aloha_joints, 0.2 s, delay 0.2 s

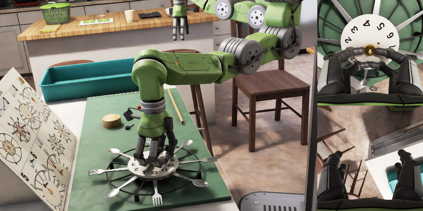R joints 32 18 68 31 107 162 -14, 516 -465 985, 0 0 -100, 0 100 0, 126, tips 18 -74 147, 18 74 147, -18 74 147, -18 -74 147. L joints 50 5 70 28 47 -129 67, 402 573 867, 0 0 -100, -34 -94 0, 19, tips 18 17 130, 18 -18 130, -18 -6 129, -18 6 130. Torso joints 675. Base. Camera 170 1389 1362, 24 -90 -37, -97 -23 -8
[0.866, 0.093, 1.217, 0.489, 0.814, -2.254, 1.173, 0.15, 0.018, 0.017, 0.130, 0.018, -0.018, 0.130, -0.018, -0.006, 0.129, -0.018, 0.006, 0.130, 0.553, 0.320, 1.192, 0.543, 1.875, 2.832, -0.249, 1.00, 0.018, -0.074, 0.147, 0.018, 0.074, 0.147, -0.018, 0.074, 0.147, -0.018, -0.074, 0.147, 0.675, 0.000, 0.000, 0.000]

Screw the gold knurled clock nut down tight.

[0.863, 0.201, 1.031, 0.599, 0.842, -2.301, 0.244, 0.03, 0.018, 0.008, 0.126, 0.018, -0.005, 0.124, -0.018, 0.005, 0.123, -0.018, -0.005, 0.123, 0.552, 0.320, 1.193, 0.542, 1.875, 2.832, -0.249, 1.00, 0.018, -0.074, 0.147, 0.018, 0.074, 0.147, -0.018, 0.074, 0.147, -0.018, -0.074, 0.147, 0.675, 0.000, 0.000, 0.000]
